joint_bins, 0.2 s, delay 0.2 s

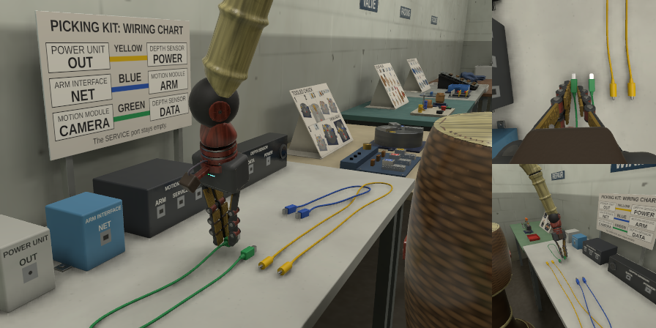R joints -3 18 69 71 -46 24 140, 546 -48 44, 9 -28 -96, -99 6 -11, 13. Torso joints 417. Base. Camera 95 666 405, 48 -84 -25, -87 -50 1

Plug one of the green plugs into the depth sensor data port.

133 125 135 122 93 141 118 1 128 128 128 128
